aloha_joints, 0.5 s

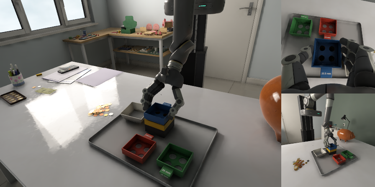R joints -10 67 -2 122 36 -59 106, 582 -2 857, 65 -18 -74, -19 -98 8, 87, tips 0 -57 176, 30 44 178, 0 53 178, -30 52 178. Torso joints 958. Base. Camera 1156 199 1269, -79 -38 -48, -39 92 -8
[-0.176, 1.177, -0.031, 2.131, 0.627, -1.026, 1.854, 0.57, 0.000, -0.057, 0.176, 0.030, 0.044, 0.178, 0.000, 0.053, 0.178, -0.030, 0.052, 0.178, 0.958, 0.000, 0.000, 0.000]

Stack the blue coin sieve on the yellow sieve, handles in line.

[-0.172, 1.194, -0.030, 2.117, 0.625, -1.032, 1.857, 0.47, 0.000, -0.048, 0.176, 0.030, 0.044, 0.178, 0.000, 0.046, 0.178, -0.030, 0.046, 0.178, 0.958, 0.000, 0.000, 0.000]
